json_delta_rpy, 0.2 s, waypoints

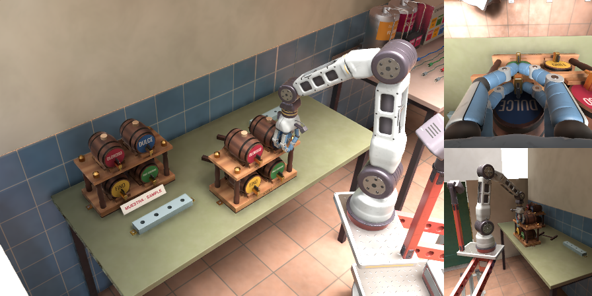R 586 -229 227, -1 1 -100, 81 59 0, 0, tips 19 -6 146, 18 7 146, -18 14 146, -18 -14 146. Base. Camera 925 1133 1329, -5 -78 -63, -100 6 0

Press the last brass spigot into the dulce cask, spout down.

{"arm": {"position": {"x": 9.3, "y": -10.6, "z": 0.0}, "rotation": {"roll": -0.1, "pitch": -0.1, "yaw": 0.0}, "thumb": {"thumb_x": 0.0, "thumb_y": 2.4, "thumb_z": -1.0}, "index": {"index_x": 0.0, "index_y": -3.3, "index_z": -1.2}, "middle": {"middle_x": 0.0, "middle_y": -4.2, "middle_z": -1.4}, "ring": {"ring_x": 0.0, "ring_y": 4.3, "ring_z": -1.4}}, "base": {"forward": 0.1, "left": 0.0, "turn_left": 0.0}}
